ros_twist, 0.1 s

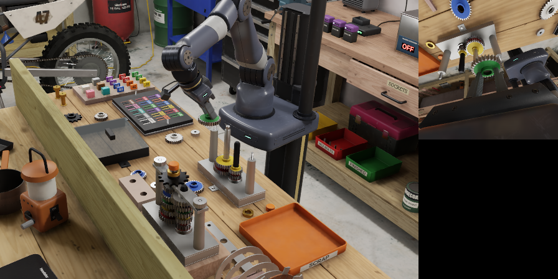R 472 201 232, -49 8 -87, -17 -99 0, 26. Base. Camera 1458 1287 959, -59 -65 -49, -75 66 3

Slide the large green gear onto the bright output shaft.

twist: {linear: {x: -0.096, y: 0.127, z: 0.018}, angular: {x: 0.00, y: 0.00, z: 0.00}}
gripper: {position: 0.000}
cmd_vel: {linear: {x: 0.000, y: 0.000}, angular: {z: 0.00}}
